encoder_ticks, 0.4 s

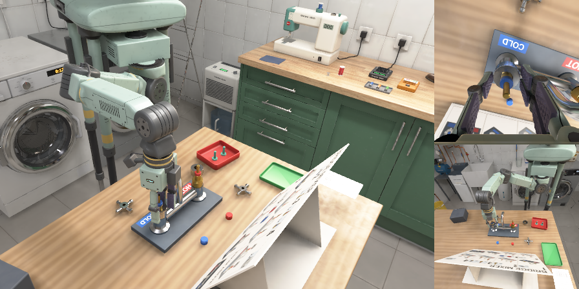R joints 64 114 -91 76 -67 95 158, 759 -234 85, 1 0 -100, -57 82 -1, 47. Torso joints 600. Base. Camera 1291 -498 681, -65 52 -56, 59 80 6
2777,3346,1015,2912,1289,3124,3845,47,600,0,0,2048

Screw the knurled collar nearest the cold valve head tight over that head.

2777,3337,1029,2915,1276,3137,3697,47,600,0,0,2048
